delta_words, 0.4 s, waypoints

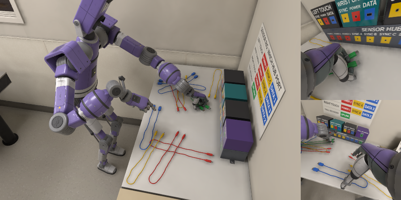R -58 858 840, 12 94 32, 96 -3 -28, 72, tips 15 -12 123, 15 105 124, 6 43 74, -10 40 66. L 294 1042 1003, 17 94 -28, -87 1 -49, 14, tips 17 -26 106, 17 -67 107, 6 -43 74, -10 -40 66. Base. Camera 1041, -2 69 72, 100 3 0

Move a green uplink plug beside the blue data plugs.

R right 1 close 1t500500500i500500500m500499501r500500500 L down 3 near 1 tipaway 0 close 7t500495500i500505500m500500500r500501500 B500500500
